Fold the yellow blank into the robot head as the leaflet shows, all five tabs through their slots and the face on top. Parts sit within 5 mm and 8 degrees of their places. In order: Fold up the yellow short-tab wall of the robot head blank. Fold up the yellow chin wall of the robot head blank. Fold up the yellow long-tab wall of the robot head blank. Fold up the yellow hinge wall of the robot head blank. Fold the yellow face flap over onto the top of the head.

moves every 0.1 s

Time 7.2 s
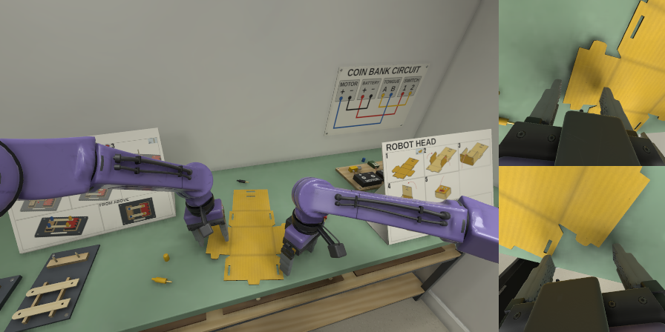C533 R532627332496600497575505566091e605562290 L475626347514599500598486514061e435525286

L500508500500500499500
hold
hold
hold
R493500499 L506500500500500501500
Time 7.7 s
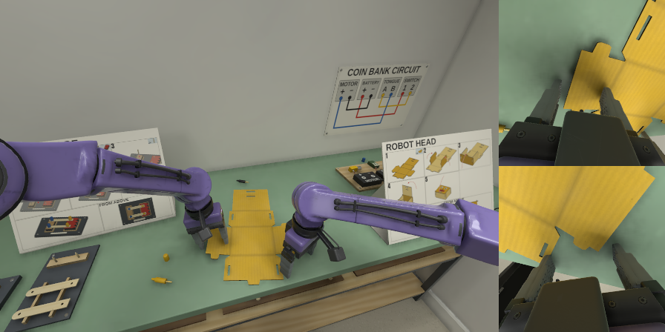C533 R532630332497600497575505566091e605563290 L474630346515599500598485514061e434526286

R486499498500501500500 L510500500500501502500
R486498498 L510498500
R491496499 L506496500
R495493500e499500501 L504492501
R495490500 L505490500
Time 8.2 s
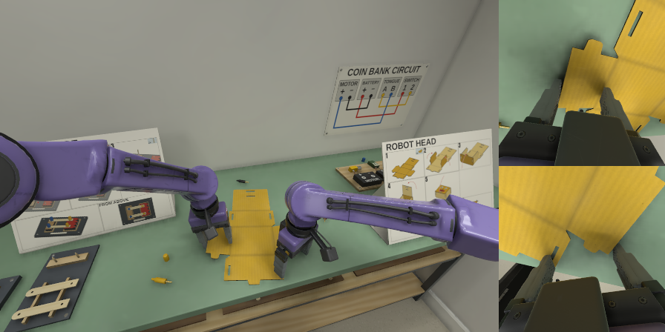C533 R529629332497600497576504565092e602561292 L477629346513599500598487513062e437526286

R495489500 L505489500
R494489499 L506489500
R492488499 L508488501
R491487499500498501500 L509487501
R491486498499492501500 L511487500
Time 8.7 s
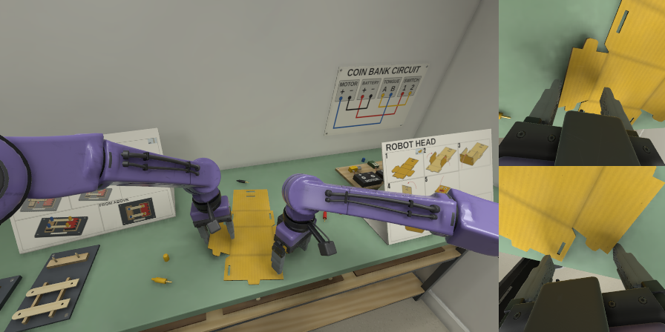C533 R526624332497600497576504565092e600559292 L479623347513599500598487513062e438524285

R493487498499486502500 L512487500
R493487497500481503500e501504501 L514488500
R492489497500479505500 L516488501
R490490496501477505500 L519491500501502499500
R488493497501477505500 L521493499501504499500
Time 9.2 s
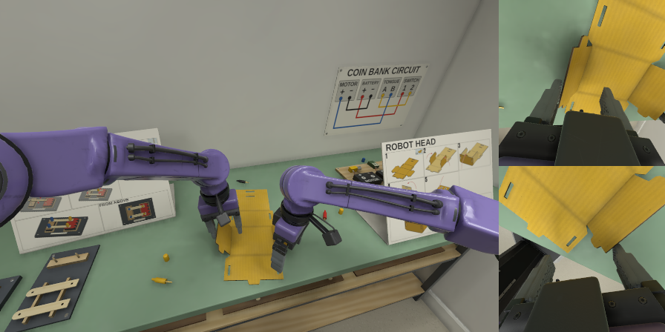C533 R523618330494600496556507582091e600560293 L486618347513599500598487513061e441523283

R486497497503478505500 L522497499501506499500
R486502498504479505500 L522500499501507499500
R493510499504479503500e503516503 L515508499501507499500
R501516500504480501500e505519502 L506516499501506499500
R504521500503486498500 L497522498501503501500
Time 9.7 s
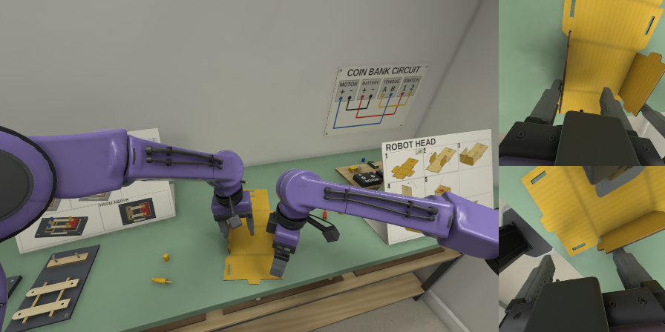C533 R519620330490599499525504597091e600565294 L493619346514599500599486502061e444525285

R503522500501493496500 L493524499500501504497
R501520500500498494500 L491523500500500508500
R500516500500500493500 L490522500500500510487
R500510501501500494500 L489517500500500509500
R501506500501500496500 L490512500500500507484
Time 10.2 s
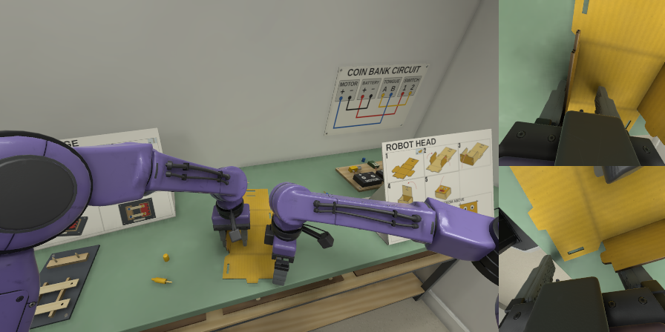C533 R520628330498600500520501598091e597566296 L489629346504600500600496501045e450527287

R500503500500500498500 L490507500
L492504500500500502484
R500501500
hold
R500501500
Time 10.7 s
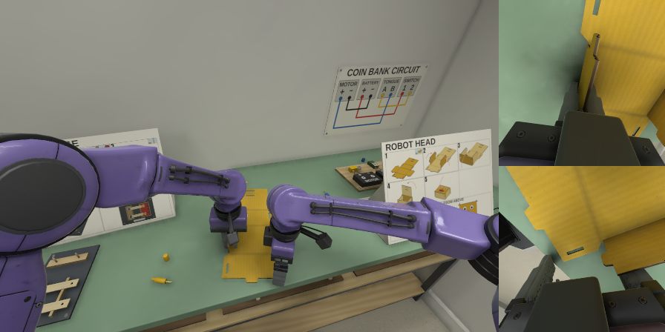C533 R520629330500600500520500598091e597566297 L486631346500600500600500501014e450528287

L499502500500500500486
R499501500
hold
hold
hold
R500499501505500500500 L499499500
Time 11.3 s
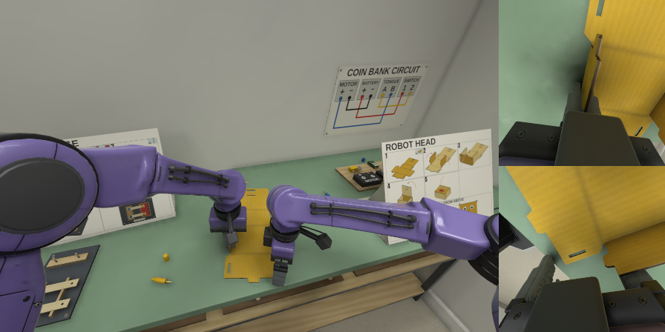C533 R520629330500600500520500598091e597566297 L486631346500600500600500501006e450528287

R500498502510500500500 L499495500
R500498503513500500500e507501496 L499492500
R499498503513499500500 L500491499
R500499506509500500500 L501494500
R501499510
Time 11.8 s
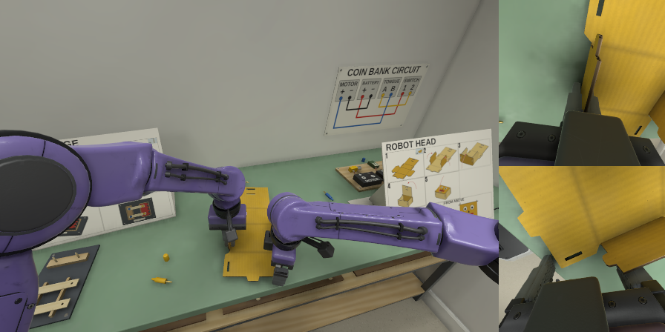C533 R520629331500599516520484597091e599566295 L486628346500600500600500501006e450526286

R501499511501500500500 L500501500
R501498509 L500504500
R500497506 L500506499
R500495505 L501507498
R499493505500501500500 L501507498
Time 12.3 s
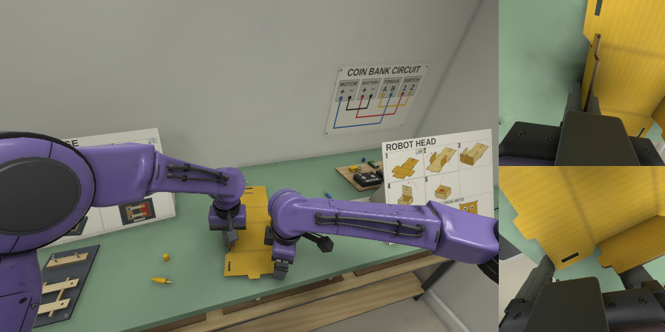C533 R521628334500599517519484597092e599566296 L486629346500600500600500503007e450527286

R499491506499501500500 L501507497
R499489507497501500500 L501505497
R499487508496501500500
R499486509496501500500
R498486511496501500500
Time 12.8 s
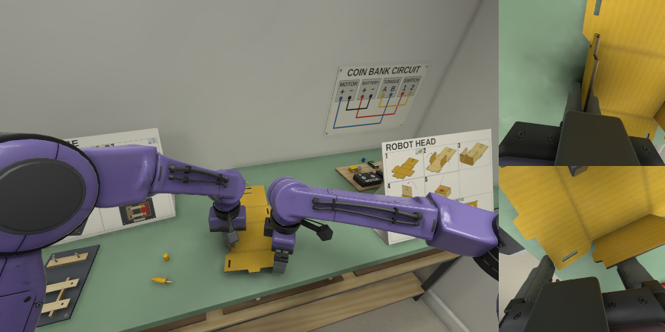C533 R521623336501599511519490598092e597563296 L486630347500600501600500504007e451528287

R498488512495501501500
R497489513495502501500e490500505
R497491514495502500500
R497493514495501500500
R498495514
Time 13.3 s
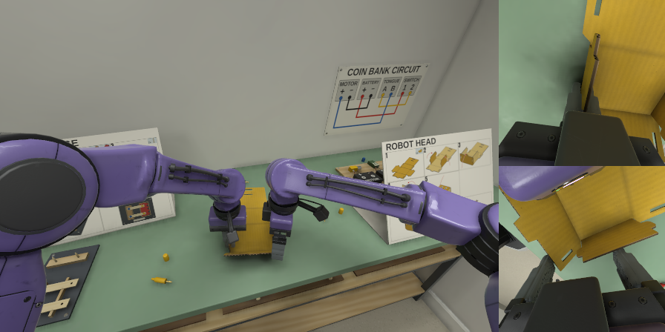C533 R520618341501600501519499598092e592562298 L486630346500600500600500503007e451528287

R499497513
R500499512500501500500
R500500511
R499501509
R497501507
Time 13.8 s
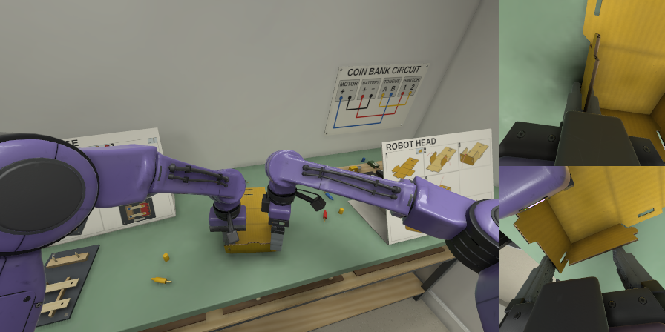C533 R520617346500600499520501598092e589562300 L486630346500600500600500503007e451528287

R497501506
R497501507
R499500508
R501500508
R501500509
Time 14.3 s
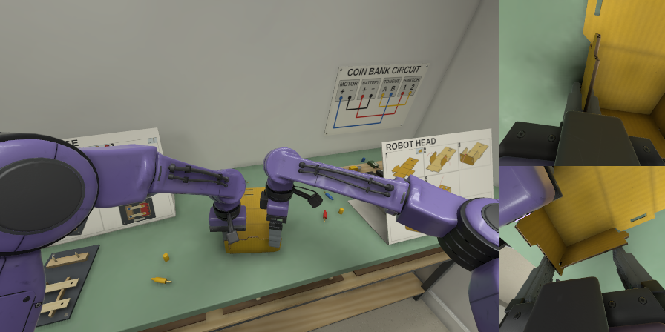C533 R519617349500600499520501598091e587562301 L486630346500600500600500503007e451528287

R501500510
R500500508
R499500507
R499500505
hold
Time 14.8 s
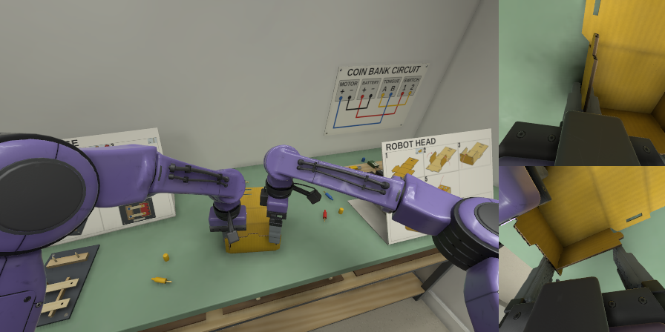C533 R519617352500600499519501598092e585563301 L486630346500600500600500504007e450528287

hold
hold
R501498495e506501498
R503495488e511499496
R505488486 L500502498
R506483490500499500495 L500501499
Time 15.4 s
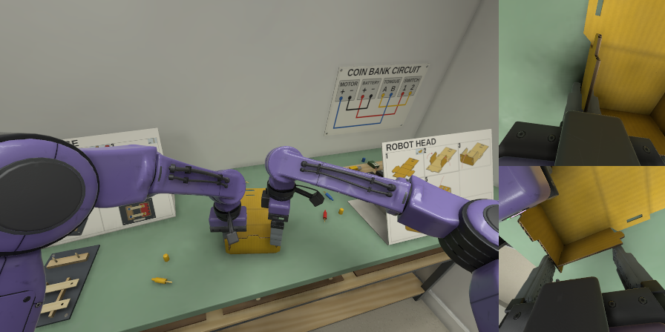C533 R520616348500600500520500598091e588562300 L486631346500600500600500502006e450528287

R507482501500493500500 L500500499
R508485514500487500494
R509491532500483500500 L499499500
R508500546500482500496e478515512 L500498500
R506512551500485500500e471522515
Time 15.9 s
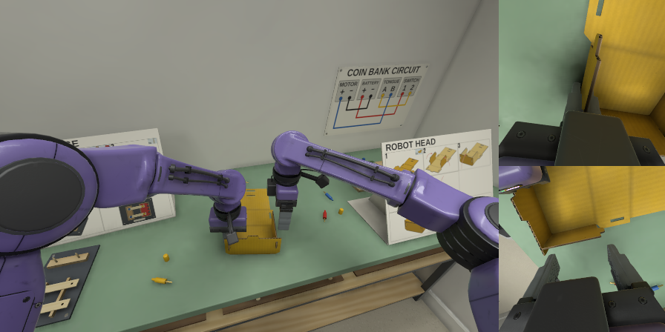C533 R524610357500600500501500600076e585562301 L486630346500600500600500501006e450527287

R503524548499489500500 L500498500
R501534537496494500500 L500497500
R499539526492497500500 L500495500
R498537514489499500500 L500494500
R498531505488500500500 L500494500
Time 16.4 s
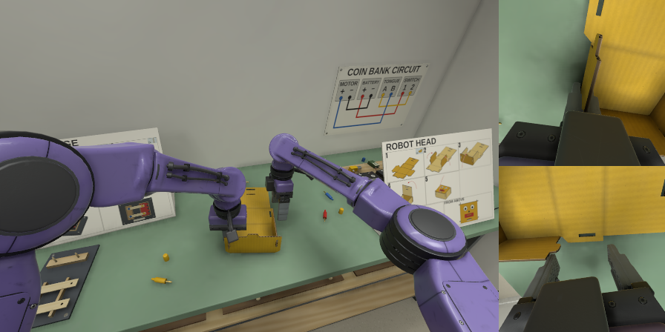C533 R524622372500600492490508599076e568573307 L486629346500600500600500501006e450527286

R499519495492500500500
R500508489
R502500488 L500501500
R503498490 L500503500
R500497493 L500506501
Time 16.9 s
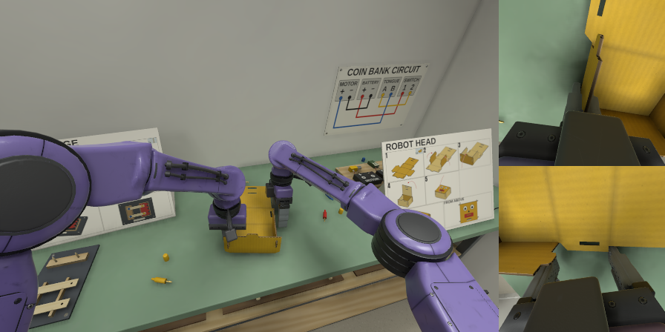C533 R525628370500599483490517598077e568575307 L486628345500600499600500499007e450527286

R499496494499500500500e505500500 L500507502
R498494494500500500500e506501500 L501506502
R498492494501500501500e509498499 L501505502
R498490494503499505500e519497497
R497489493504500509500
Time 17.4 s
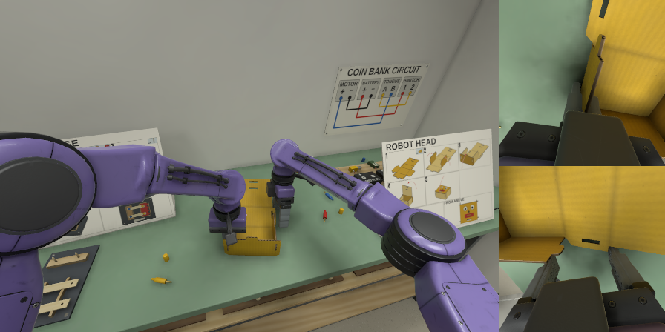C533 R525626368500599485492515598078e572574306 L486630345500600500600500499007e450527287

R496490491504500513500 L501502502
R496490490504501515500
R497492489504500515500
R497492489505500515500
R497494488506500514500
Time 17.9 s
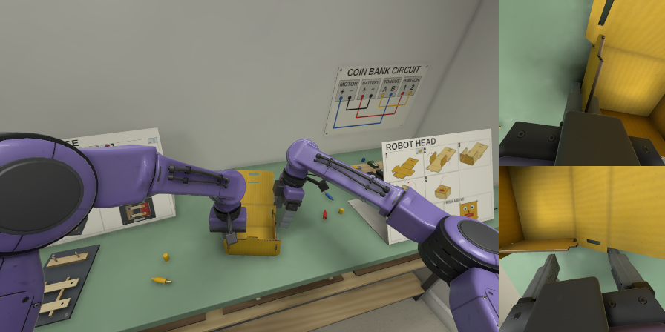C533 R524621365478597494491504600077e588575302 L486630346500600500600500499007e450527287

R497494486505500514500
R499496485503500510500e525509488 L500502501
R500497485e516507492
R500498487
R500498489
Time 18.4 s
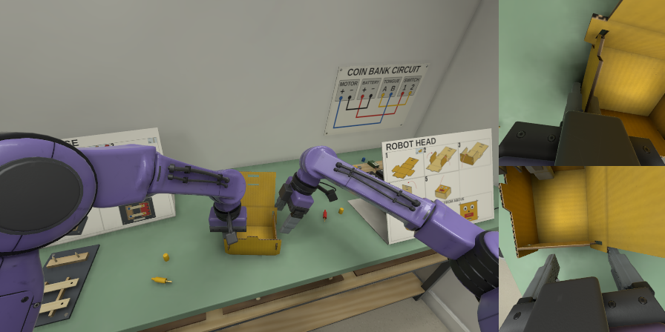C533 R524618358466594500491497600077e599578297 L486630346500600500600500499007e450527287

R500499490
R500499491
R500500491
R500500491
R501501491
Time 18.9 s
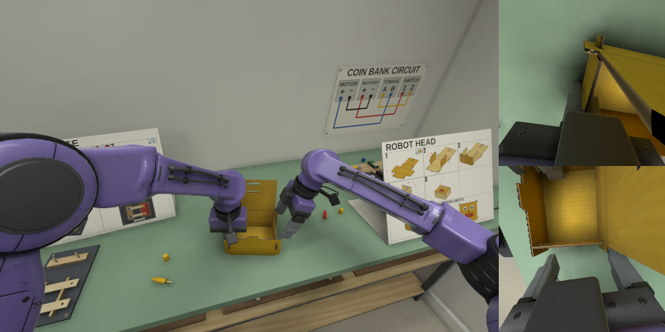C533 R524618354466594500491497600077e601577296 L486630346500600500600500500007e450527287

R501500492
R500501492
hold
R498501496
hold
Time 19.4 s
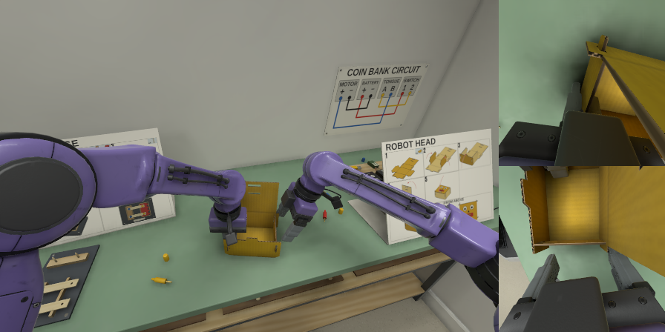C533 R524618352466594500492497600077e603577294 L486630346500600500600500499007e450527287

hold
R497500508499500500500
R495500518498502500500 L499501502
R495500527497504500500e479499513 L499500502
R496500530497506500474e478502513 L500500501500499500511
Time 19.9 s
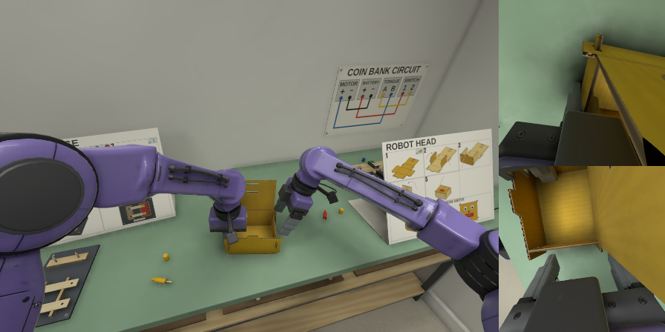C533 R523618358466594499495500600076e599576297 L486630346500600500600500501006e451527287

R497499524 L500499500e498500501
R498499516500503500460 Le497500501
R499500507501501500470 L500497499
R500499503501500500466 L500491499
L500478499
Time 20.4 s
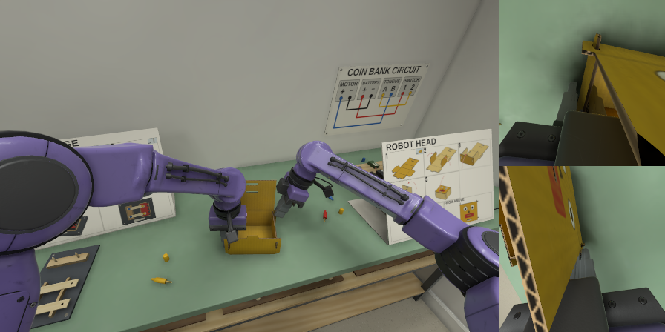C533 R523618364466594499499500600002e594578300 L486629346500600500600500501018e450527286

L500462500
L501447500
L502439501
L506436504
L509437509
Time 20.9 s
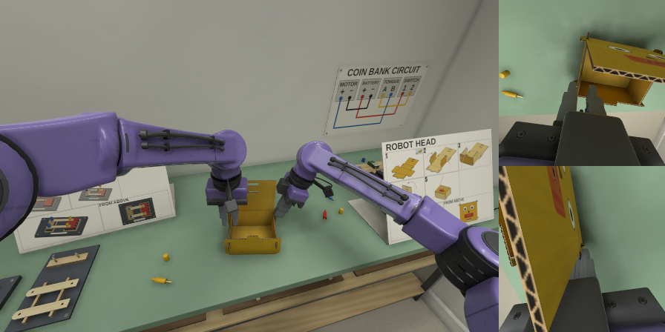C533 R523618364466594499499500600002e594578300 L488604347500600500600500501018e447521279

R500501500 L512441519
R500502500 L513447530
L514456540
R500503501 L514467546
L512483544
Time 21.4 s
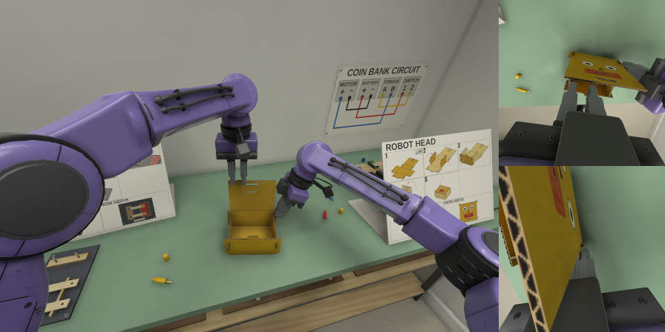C533 R523618364465594499499500600002e594578300 L493582362500600500600500501018e453527286

L509499536
L506513523
L504520511
L502515504
L501508501
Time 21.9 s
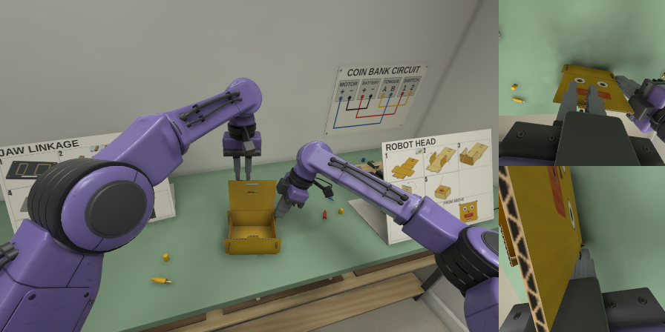C533 R523618364465594499498500600002e594578300 L496587369500600500600500501018e458539295

hold
hold
hold
L500507493
L500514485
L500516476
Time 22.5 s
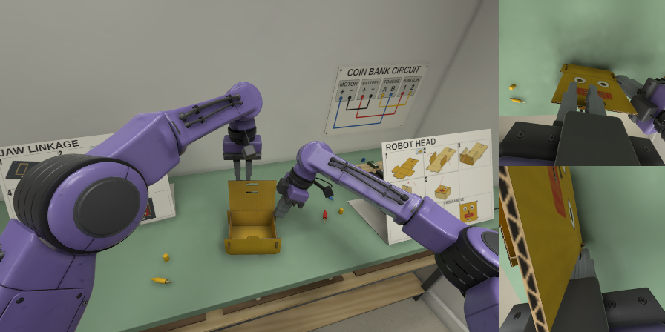C533 R523618364465594499498500600002e594578300 L496589368500600500600500501018e457536293

L500514471
L501514467e490475478
L501517467e490478479
R500502500500501499500 L501522468e493483482
L500526472e496487486
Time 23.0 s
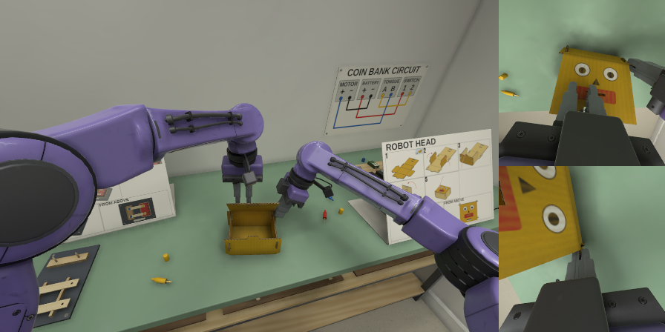C533 R523618364465594499498500600002e594578300 L496597353500600501600500501018e453525283

L500528478e498493491
L500527483e500497496
L500525489
L500522493
L500518496
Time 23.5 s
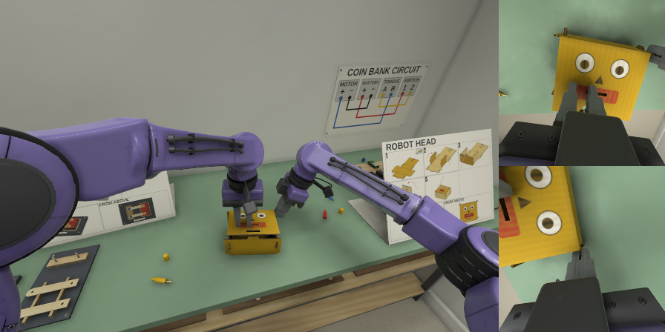C533 R523618364466594499499500600002e594578300 L496608346500600500600500501018e453523281

L500515498
L500512499
L500510500
hold
hold
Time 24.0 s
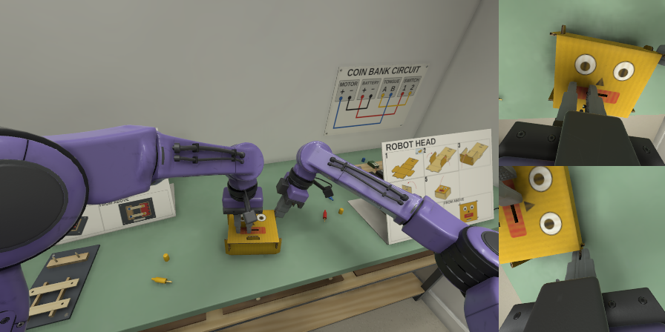C533 R523618364466594499499500600002e594578300 L496613345500600500600500501018e454524282

hold
R500502501500500500522 L500502500
R501501501 L500499500
R501498501 L500492500
R503492500500500499512 L499482499500500500512
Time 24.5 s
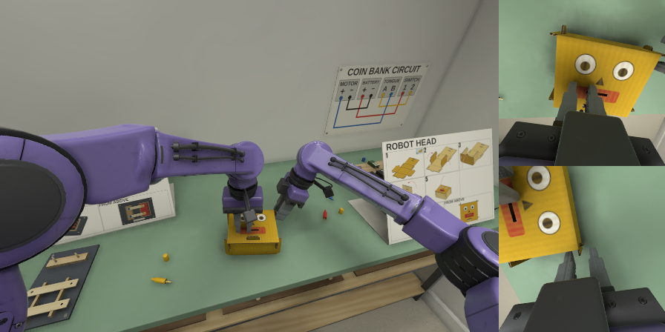C533 R523618364465594499499500600036e594578299 L496612345500600500600500501018e453523281

R506477499 L496468496
R510461499500500500534 L493459492500500500540
R514447500 L488453489500500500540
R516442500 L486453487
R515448501e497475497 L486459487
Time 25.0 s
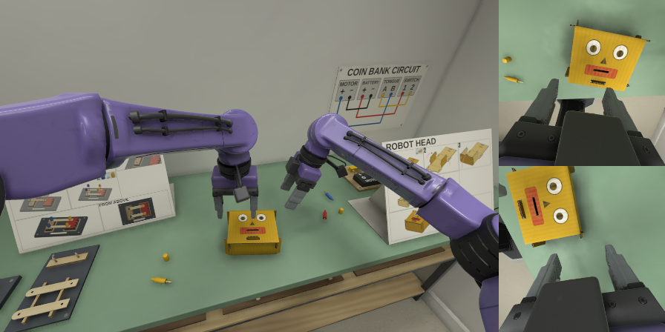C533 R528598364465594500499500600070e595568298 L492593341500600501600500501070e448517273

R511458500e496482498 L489469488
R506476500 L493483492
L497493497
hold
hold
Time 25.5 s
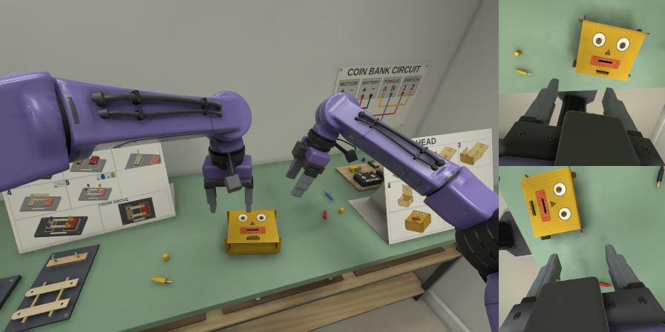C533 R531590364466594499499500600070e593563298 L489586339500600500600500501070e445515269

R500500500
hold
hold
hold
hold
